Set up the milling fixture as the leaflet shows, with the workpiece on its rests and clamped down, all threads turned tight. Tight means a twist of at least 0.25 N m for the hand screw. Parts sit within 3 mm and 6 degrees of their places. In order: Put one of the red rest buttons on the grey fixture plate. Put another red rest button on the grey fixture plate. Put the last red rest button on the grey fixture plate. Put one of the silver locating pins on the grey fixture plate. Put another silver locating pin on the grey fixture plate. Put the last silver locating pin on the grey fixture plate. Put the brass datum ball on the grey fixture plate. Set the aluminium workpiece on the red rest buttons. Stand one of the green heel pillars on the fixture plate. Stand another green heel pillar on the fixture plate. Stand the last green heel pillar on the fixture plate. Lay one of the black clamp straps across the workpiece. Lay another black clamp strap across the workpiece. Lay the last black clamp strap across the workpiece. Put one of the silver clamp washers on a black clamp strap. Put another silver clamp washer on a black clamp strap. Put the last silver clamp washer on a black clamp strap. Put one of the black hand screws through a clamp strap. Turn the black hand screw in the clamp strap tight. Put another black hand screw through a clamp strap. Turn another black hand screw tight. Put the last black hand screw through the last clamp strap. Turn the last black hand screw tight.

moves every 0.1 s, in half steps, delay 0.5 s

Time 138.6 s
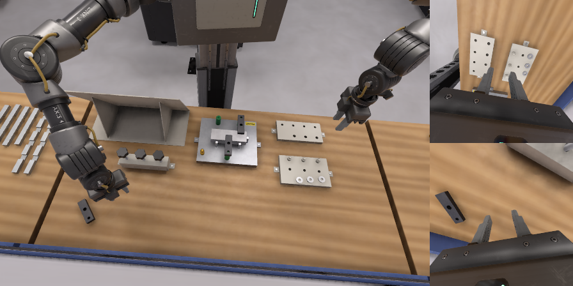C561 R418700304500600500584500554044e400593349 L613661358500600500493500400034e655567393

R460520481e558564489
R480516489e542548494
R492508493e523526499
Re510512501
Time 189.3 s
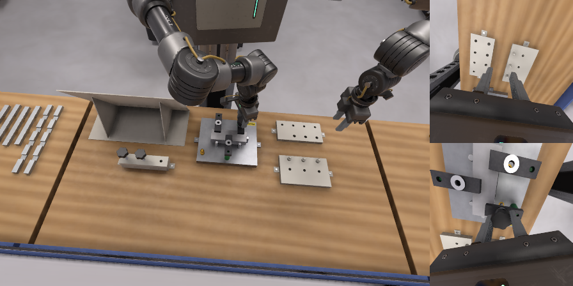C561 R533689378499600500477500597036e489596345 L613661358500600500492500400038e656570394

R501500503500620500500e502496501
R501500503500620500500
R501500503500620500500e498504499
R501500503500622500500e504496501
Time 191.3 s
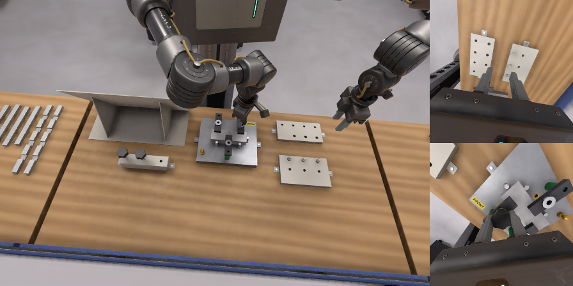C561 R533690378500600500441500419036e488598345 L613661358500600500492500400038e656570394

hold
R502500501500500500500
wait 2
R498500499500474500500
R500500500500428500500
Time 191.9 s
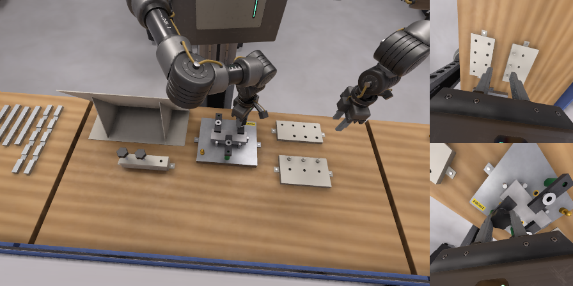C561 R533690378500600500439500421036e488599345 L613661358500600500492500400038e656570394

R500500500500388500500
R500500500500374500500e512470502
R500500500500372500500
R499500502500372500500
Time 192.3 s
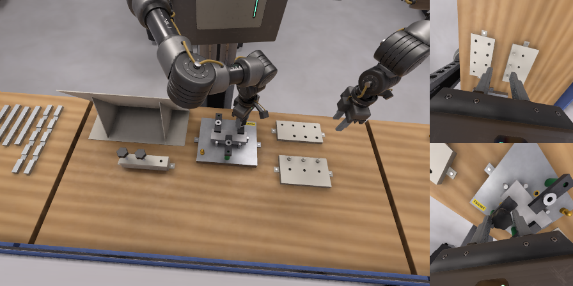C561 R534690378500600500439500421047e488599345 L613661358500600500492500400038e656570394

R499498502500370500500
R500498500500372500500
R500500500500374500500e502494501
R498500499500372500500
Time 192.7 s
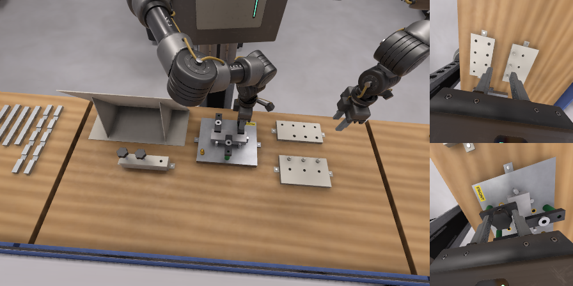C561 R533690378500600500497500400047e489596345 L613661358500600500492500400038e656570394

R499500502500372500500e498506499
R500500500500370500500
R499500502500374500500
R498498499500374500500e498504499
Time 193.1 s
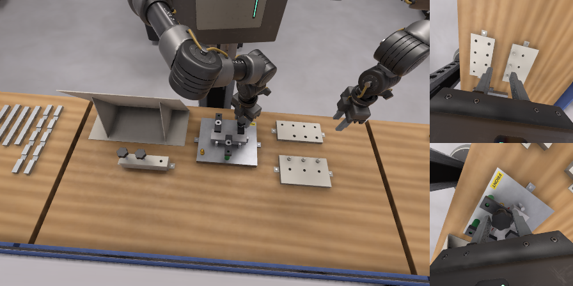C561 R534690378500600500575500433047e491591346 L613661358500600500492500400038e656570394

R499498502501372498500
R500500500501372498500e498502499
R499500497498370499500e500500500
R498500499500372500500
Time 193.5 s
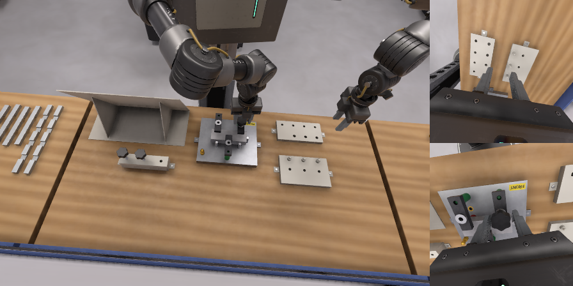C561 R534690378500600501599500515047e492591346 L613661358500600500492500400038e656570394

R499500502500372500500e498504499
R500500500500372500500e498502499
R500500500500374500500
R499500497500372500500e498502499
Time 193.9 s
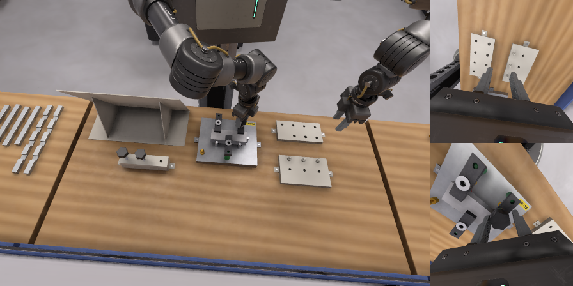C561 R533690378500600500552500585047e492590346 L613661358500600500492500400038e656570394

R500500500500372500500
R500500500500372500500e502494501
R500500500500398500483e500500500
R499500502500446500500
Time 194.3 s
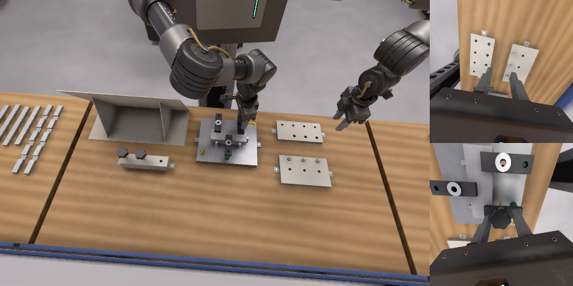C561 R533690378500600500469500595047e492591346 L613661358500600500492500400038e656570394

R500500500500482500500
R498500499500498500500
hold
hold
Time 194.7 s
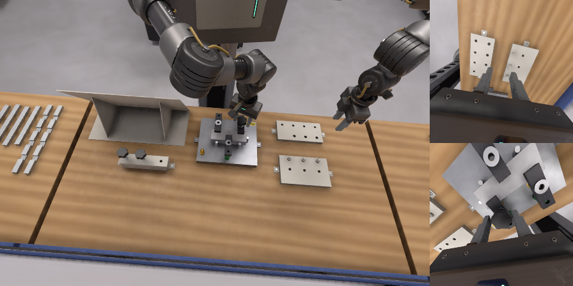C561 R533690378500600499407500537047e492590346 L613661358500600500492500400038e656570394

R500500500500526500500
R500500500500572500490
R500500500500612500500
R500500500500628500500
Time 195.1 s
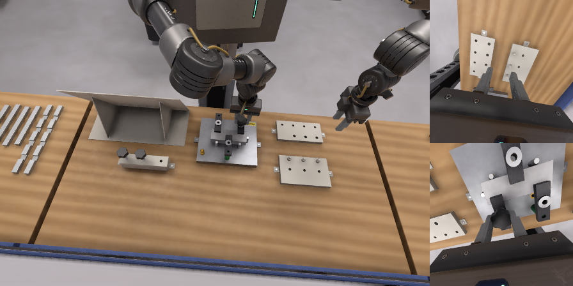C561 R533690378500600500401500513036e492591346 L613661358500600500492500400038e656570394

R500500500500630500500
R500500500500628500500e492512498
R497500501500628500500e500498500
R499500502500628500500
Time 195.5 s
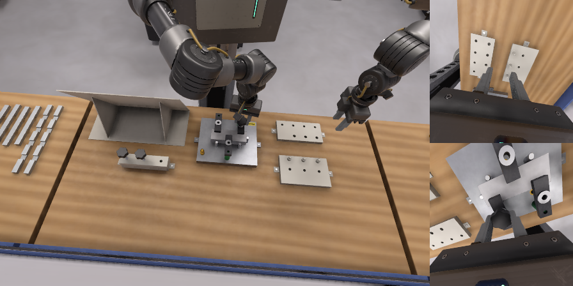C561 R533690378500600500405500532036e491592346 L613661358500600500492500400038e656570394

R499500502500626500500e500500500
R499500504500626500500e504496501
R499500504500626500500
R499500504500628500500e500500500
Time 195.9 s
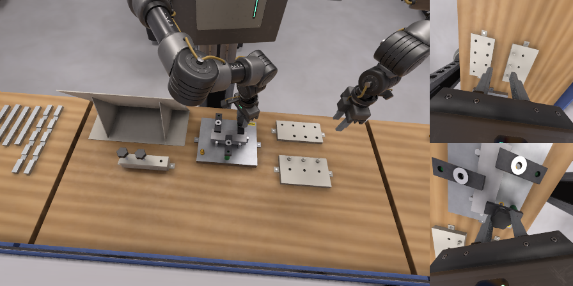C561 R533690378500600500464500593036e489596345 L613661358500600500492500400038e656570394

R501500504500630500500e502498501
R501500504500628500500
R501500504500628500500e498504499
R501500504500628500500e502498501
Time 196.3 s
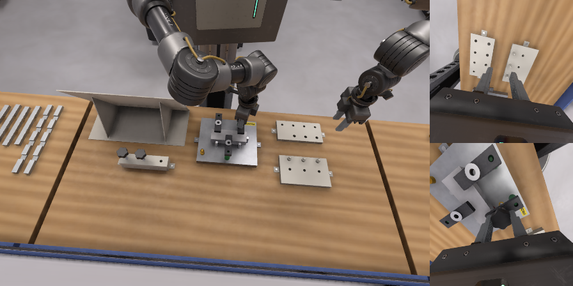C561 R533690378500600500548500588036e489596345 L613661358500600500492500400038e656570394

R503500505500628500500
R503500505500628500500e504498501
R503500503500628500500e504496501
R503500503500626500500
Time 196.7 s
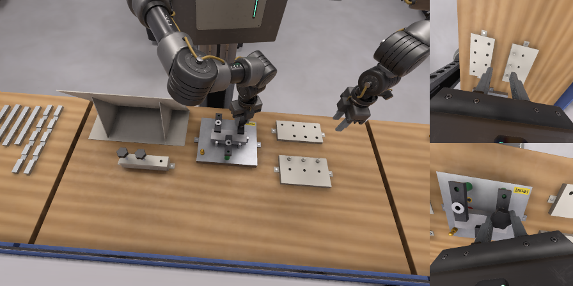C561 R533690377500600500598500519036e489596345 L613661358500600500492500400038e656570394

R503500503500628500500e502500501
R503500503500630500500e504496501
R504500501500628500500
R504500501500628500500
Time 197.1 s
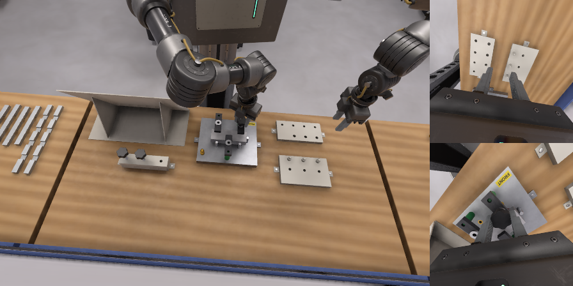C561 R533690377500600500578500437036e489597345 L613661358500600500492500400038e656570394

R504500501500602500500
R504500501500556500500
hold
R504500499500502500500
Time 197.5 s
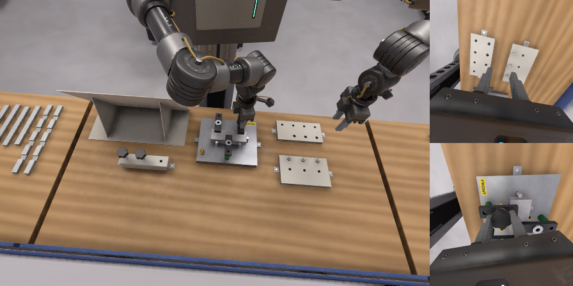C561 R533690378500600500502500400036e489596345 L613661358500600500492500400038e656570394

hold
R504500499500500500511
hold
hold
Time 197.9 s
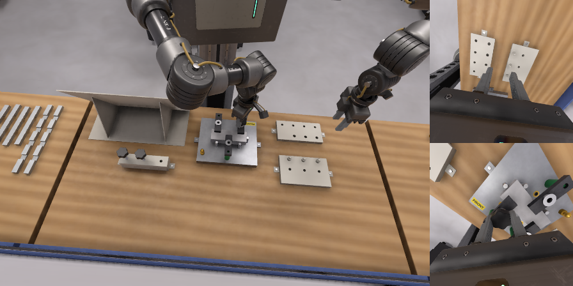C561 R533690378500600500439500420036e488600345 L613661358500600500492500400038e656570394

hold
R499500502500490500500
R497498501500450500500e504484499
R498498499500406500500
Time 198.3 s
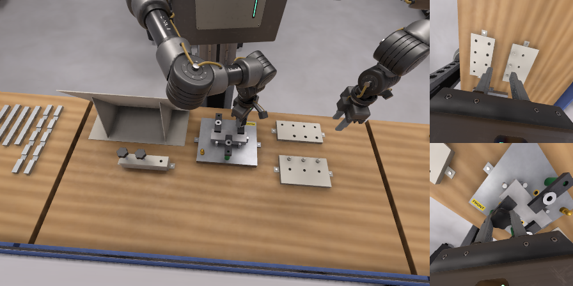C561 R533690378500600500438500421036e488600345 L613661358500600500492500400038e656570394

R498500499500380500500
R500500500500374500500e510470501
R501500503500372500500
R500498500500372500500
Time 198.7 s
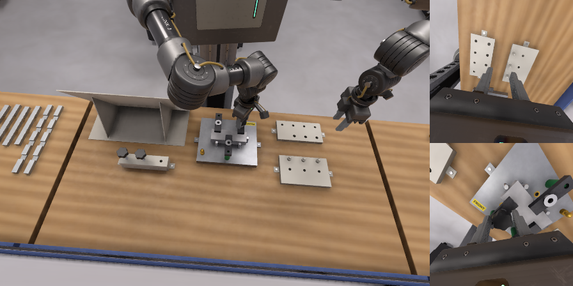C561 R534690378500600500442500418047e488600345 L613661358500600500492500400038e656570394

R499500502500372500500
R498500499500372500500e502494501
R499500502500372500500
R500500500500372500500e500500500
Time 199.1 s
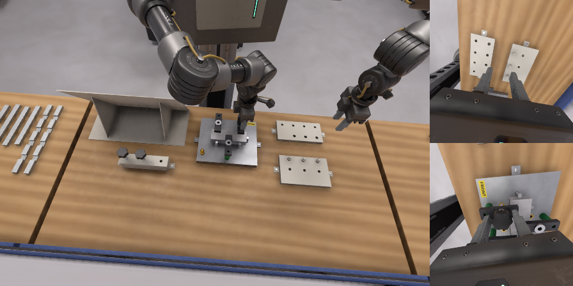C561 R533690378500600500518500402047e489596345 L613661358500600500492500400038e656570394

R500500500500370500500e498504499
R500500500500372500500
R498500499500374500500e502494501
R498500499500372500500e500500500
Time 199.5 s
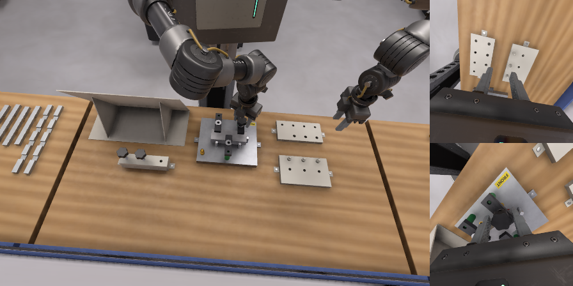C561 R533690378500600500587500451047e491591346 L613661358500600500492500400038e656570394

R499500502500372500500
R500498500500372500500e498504499
R500498500500372500500
R498500499500372500500e500498500
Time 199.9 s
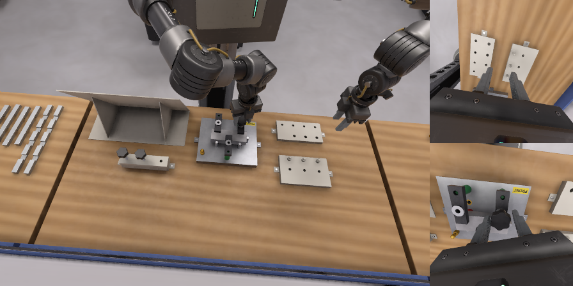C561 R534690378500600500594500535047e491592346 L613661358500600500492500400038e656570394

R498500499500372500500e498504499
R500500500500370500500
R500500500500372500500e498504499
R500500500500372500500e498504499
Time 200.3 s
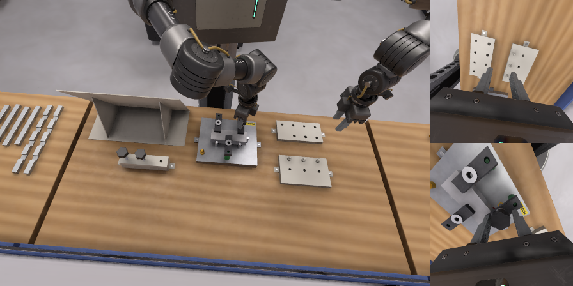C561 R533690378499600500533500594047e492591346 L613661358500600500492500400038e656570394

R500500500502374501500
R500500500502380501483e500496500
R498500499500420500500
hold
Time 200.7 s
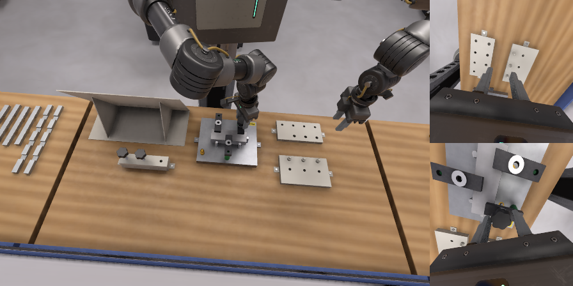C561 R533690378500600499449500586047e492591346 L613661358500600500492500400038e656570394

hold
R500498500500508500500
R500500500500548500500
R500500500500594500490
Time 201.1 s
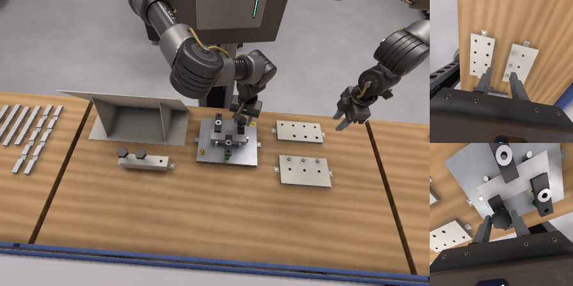C561 R533690378500600500402500520038e492591346 L613661358500600500492500400038e656570394

R500500500500622500500
R500500500500628500500
R499500502500628500500
R499500502500630500500e500502500
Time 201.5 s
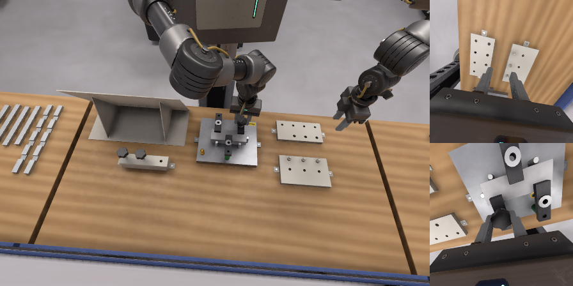C561 R533690378500600500402500518036e492591346 L613661358500600500492500400038e656570394

R499500502500628500500
R499500502500628500500
R499500502500630500500e500500500
R499500502500628500500
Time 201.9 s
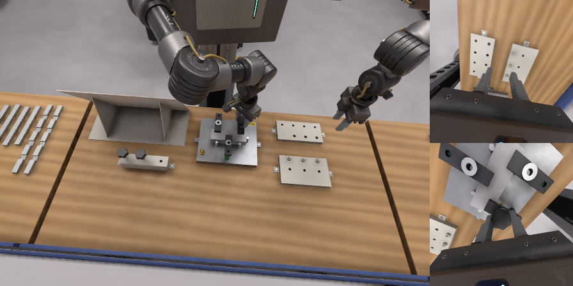C561 R533690378500600500444500583036e490595345 L613661358500600500492500400038e656570394

R501500504500628500500e502498501
R501500504500628500500e504496501
R501500504500628500500
R501500504500628500500e500502500
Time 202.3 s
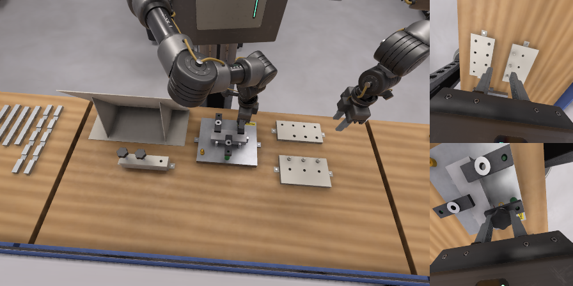C561 R533690378500600500528500596036e489598345 L613661358500600500492500400038e656570394

R501500504500628500500e504496501
R503500505500628500500
R503500503500628500500e500502500
R503500503500628500500e504496501
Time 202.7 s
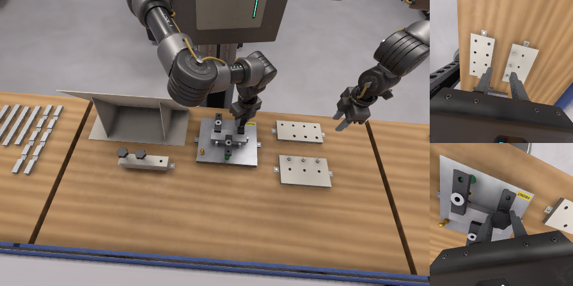C561 R533690378500600500592500540036e489597345 L613661358500600500492500400038e656570394

R503500503500630500500
R503500503500630500500e502498501
R503500503500628500500e504496501
R504500501500628500500
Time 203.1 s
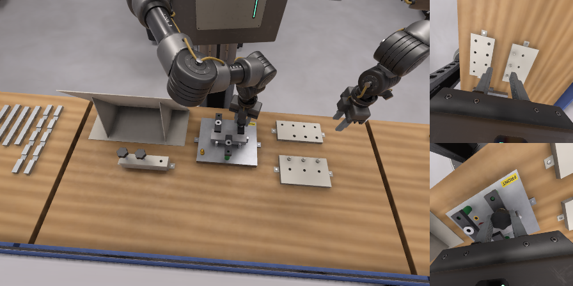C561 R533690378500600500590500455036e489597345 L613661358500600500492500400038e656570394

R504500501500628500500
R504500501500620500500e502500501
R504500501500580500500
hold
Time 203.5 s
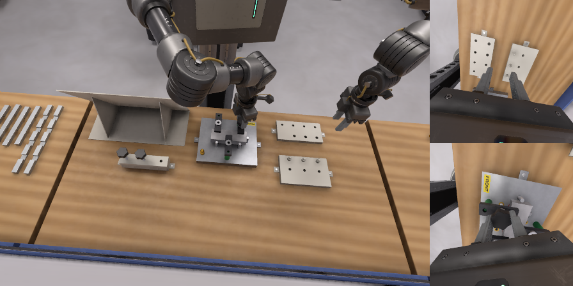C561 R533690378500600500523500403036e489597345 L613661358500600500492500400038e656570394

hold
R502500501500500500500
Re504494501
hold
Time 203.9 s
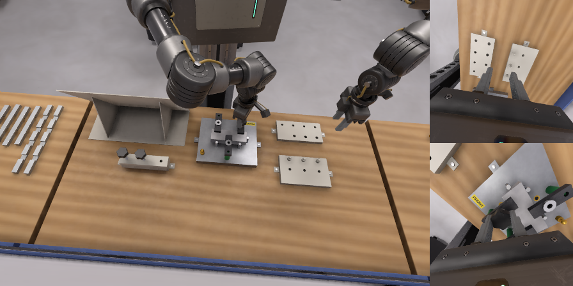C561 R533691378500600500444500417036e488599345 L612661358500600500492500400038e656570394

hold
hold
R502500501500500500511
hold
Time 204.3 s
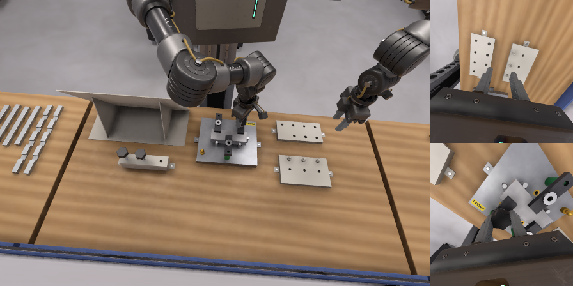C561 R533691378500600500438500422036e489597345 L613661358500600500492500400038e656570394

hold
R500498500
R500498500500472500500
R500500500500426500500
R500500500500390500500e508474501
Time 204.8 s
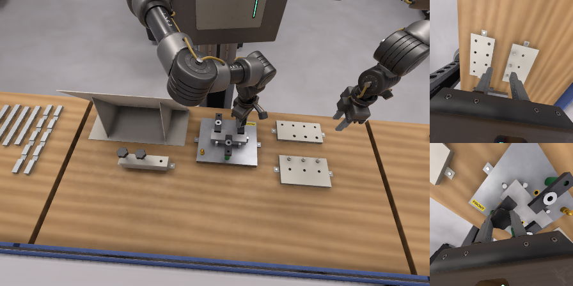C561 R533691378500600500437500422040e489597345 L613661358500600500492500400038e656570394

R500500500500376500500
R500500500500372500500
R499498502500372500500e500498500
R499500502500372500500
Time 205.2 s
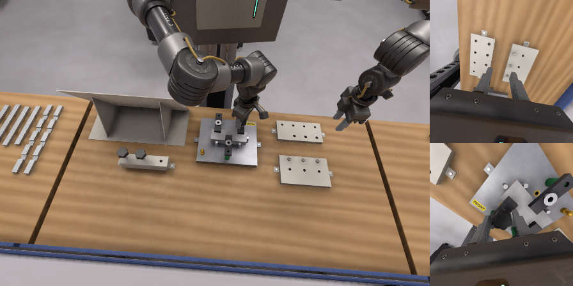C561 R534690378500600500442500419047e489596345 L613661358500600500492500400038e656570394

R498500499500372500500
R498500499500372500500e500498500
R500498500500374500500
R502500501501372498500e494510498
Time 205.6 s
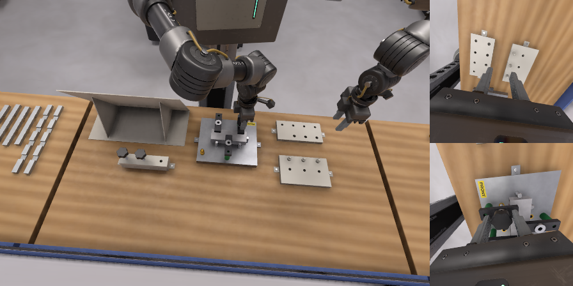C561 R534691378500600500517500401047e491592346 L613661358500600500492500400038e656571394

R500500500500372500500
R497500501500374500500
R498500499500372500500e500502500
R500500500500372500500
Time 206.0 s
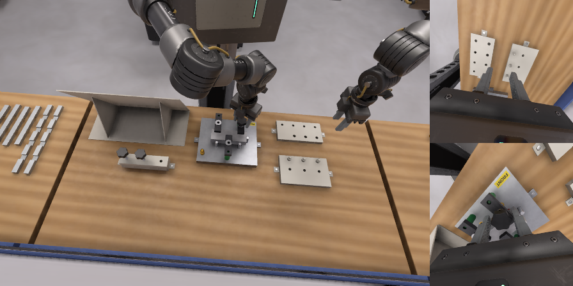C561 R533690378500600500587500450047e492591346 L613661358500600500492500400038e656570394

R500500500500370500500e498508499
R498498499500372500500e498504499
R497500501500372500500
R498500499500372500500e496506499
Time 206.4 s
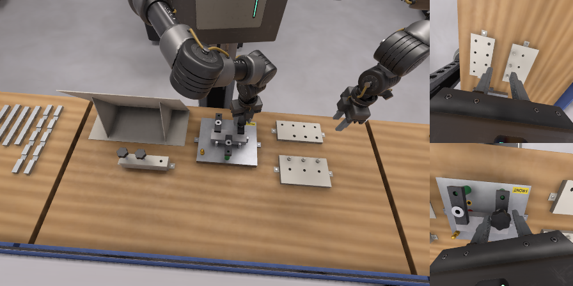C561 R533690378500600500594500534047e492591346 L613661358500600500492500400038e656570394

R500500500500372500500
R500500500502374501500
R500500500500372500500e500498500
R500500500500372500500
